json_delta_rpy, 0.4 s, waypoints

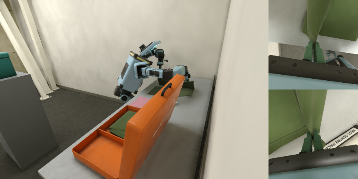R 602 -328 109, 48 19 -85, 54 70 47, 7. L 350 -47 205, -8 -7 -99, -66 -74 10, 6. Base. Camera -264 -1686 678, 14 91 -39, 98 -18 -7

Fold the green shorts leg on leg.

{"right": {"position": {"x": 0.0, "y": -0.2, "z": 0.1}}, "left": {"position": {"x": -0.1, "y": 0.0, "z": 0.2}}, "base": {"forward": -42.3, "left": -47.8, "turn_left": 0.0}}
